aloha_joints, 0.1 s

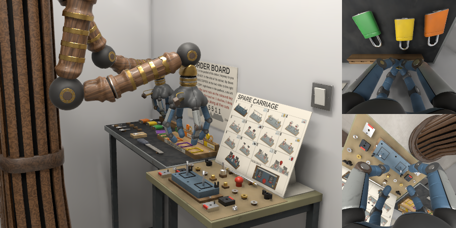R joints 13 -19 -1 130 0 -111 -97, 374 -303 184, 0 0 -100, 10 100 0, 78, tips 0 -49 179, 49 0 179, 0 48 179, -48 0 179. L joints 21 26 8 59 2 -74 -75, 719 517 54, 20 0 -98, -68 72 -15, 4, tips 0 12 178, 12 1 178, -1 -12 178, -12 -1 179. Torso joints 679. Base. Camera -354 -1538 598, 46 86 -23, 88 -47 0
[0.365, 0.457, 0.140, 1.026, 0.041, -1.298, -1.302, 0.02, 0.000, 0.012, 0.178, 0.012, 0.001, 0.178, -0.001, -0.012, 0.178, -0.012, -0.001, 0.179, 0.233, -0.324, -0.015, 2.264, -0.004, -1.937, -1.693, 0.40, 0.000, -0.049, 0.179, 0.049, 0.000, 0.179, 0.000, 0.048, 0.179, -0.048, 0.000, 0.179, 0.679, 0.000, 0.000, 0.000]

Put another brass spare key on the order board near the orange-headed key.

[0.365, 0.457, 0.140, 1.027, 0.042, -1.298, -1.302, 0.00, 0.000, -0.003, 0.170, -0.007, -0.001, 0.166, 0.000, 0.009, 0.165, 0.010, 0.000, 0.165, 0.233, -0.324, -0.015, 2.265, -0.004, -1.938, -1.693, 0.40, 0.000, -0.049, 0.179, 0.049, 0.000, 0.179, 0.000, 0.049, 0.179, -0.048, 0.000, 0.179, 0.679, 0.000, 0.000, 0.000]
